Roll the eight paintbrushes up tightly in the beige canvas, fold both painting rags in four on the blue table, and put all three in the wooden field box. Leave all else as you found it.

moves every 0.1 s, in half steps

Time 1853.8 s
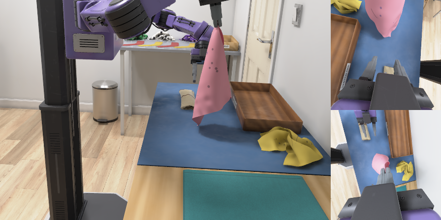C519 R542525542524592530597476496003e477515473 L539586592498582443400500505050e500536697

hold
hold
hold
hold
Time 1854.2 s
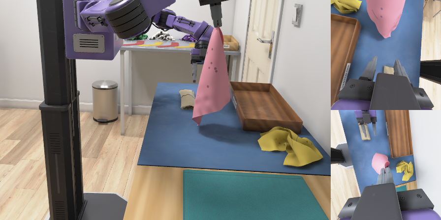C519 R542525542524592530597476496003e477515473 L539586592498582443400500505050e500536697

hold
hold
hold
hold
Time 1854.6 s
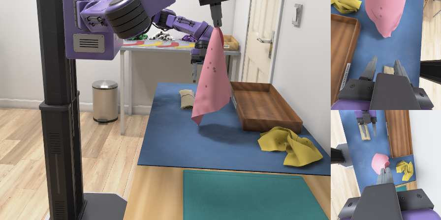C519 R542525542524592530597476496003e477515473 L539586592498582443400500505050e500536697

hold
hold
hold
hold
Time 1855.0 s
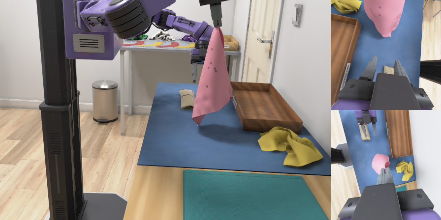C519 R542525542524592530597476496003e477515473 L539586592498582443400500505050e500536697

hold
hold
hold
hold
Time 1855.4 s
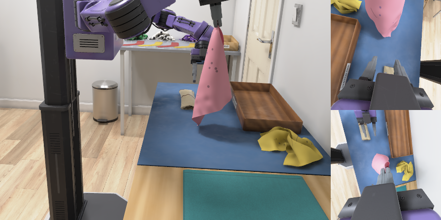C519 R542525542524592530597476496003e477515473 L539586592498582443400500505050e500536697

hold
hold
hold
hold
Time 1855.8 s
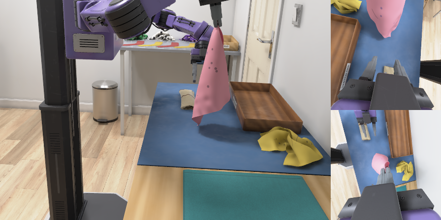C519 R542525542524592530597476496003e477515473 L539586592498582443400500505050e500536697

hold
hold
hold
hold
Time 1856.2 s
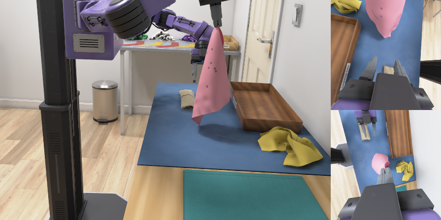C519 R542525542524592530597476496003e477515473 L539586592498582443400500505050e500536697

hold
hold
hold
hold
hold
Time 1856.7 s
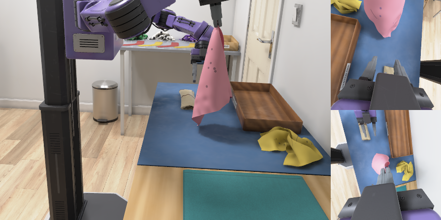C519 R542525542524592530597476496003e477515473 L539586592498582443400500505050e500536697

hold
hold
hold
hold
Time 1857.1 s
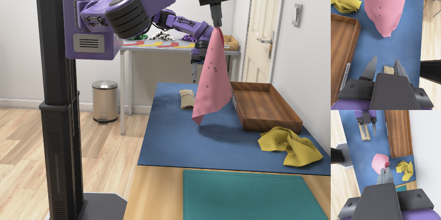C519 R542525542524592530597476496003e477515473 L539586592498582443400500505050e500536697

hold
hold
R500500500499498498500 L500500500
R500500500497494497500 L500500500498500501504
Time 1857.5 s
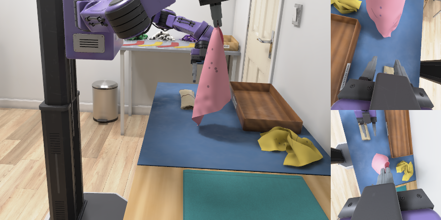C519 R542525542524592530597476496003e477515473 L539586592498582443400500505050e500536697

R500498500496486495500 L502500499496500501500
R500498500495480494500 L502500496496500501507
R500496500492472491500 L502502496494500500500
R500496500492468488500 L503502495494500500504
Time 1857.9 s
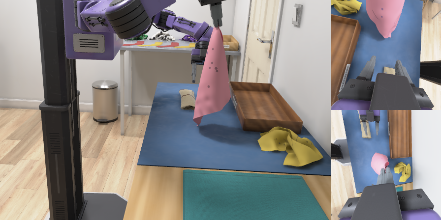C519 R542525542524592530596473507003e477515473 L539587592497581441400500505057e500537697

R499496498492466488500e504510502 L503502495492500499500
R499498498491464489500 L503500495492500499503
R499498498491464489500 L502500493492498499500
R500498500489464488500 L503502495493500501504
